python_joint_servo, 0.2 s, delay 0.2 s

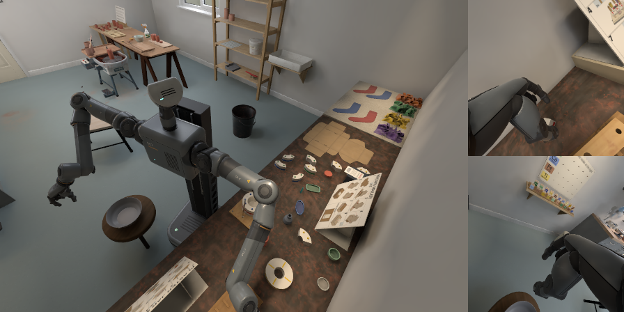R joints 47 106 -79 134 37 -63 112, 469 -411 941, 0 1 -100, 69 -72 0, 31, tips 17 14 123, 26 78 125, 6 43 75, -13 40 67. L joints 21 96 -54 91 51 -49 94, 499 657 899, 1 -1 -100, -45 -90 1, 32, tips 16 -13 123, 26 -79 125, 6 -44 74, -13 -40 67. Torso joints 680. Base. Camera 554 566 1859, -63 -30 -72, -46 89 4
right.servo_j([0.825, 1.859, -1.379, 2.347, 0.650, -1.095, 1.961])
right.gripper.move(0.031)
right.move_thumb(0.017, 0.014, 0.123)
right.move_index(0.026, 0.078, 0.125)
right.move_middle(0.006, 0.043, 0.075)
right.move_ring(-0.013, 0.040, 0.067)
left.servo_j([0.372, 1.671, -0.939, 1.595, 0.897, -0.853, 1.637])
left.gripper.move(0.032)
left.move_thumb(0.016, -0.013, 0.123)
left.move_index(0.026, -0.079, 0.125)
left.move_middle(0.006, -0.044, 0.074)
left.move_ring(-0.013, -0.040, 0.067)
torso.move(0.680)
base.move(0.000, 0.000, 0.000)

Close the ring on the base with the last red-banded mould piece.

right.move_index(0.027, 0.079, 0.125)
right.move_ring(-0.013, 0.040, 0.066)
left.servo_j([0.274, 1.629, -0.968, 1.458, 0.898, -0.845, 1.815])
